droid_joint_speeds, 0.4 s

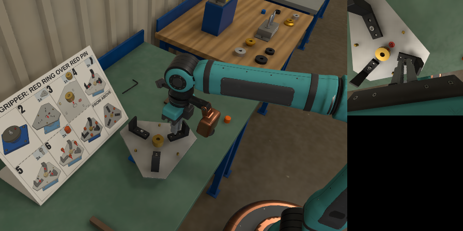R joints -35 -7 107 0 81 -167, 489 295 116, 0 0 -100, 37 -93 0, 9. Base. Camera 4 715 832, 54 -45 -72, -57 -82 8

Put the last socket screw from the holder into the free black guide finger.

[0.00, 0.00, 0.02, 0.00, -0.02, 0.00, 1.00, 0.000, 0.000, 0.000]
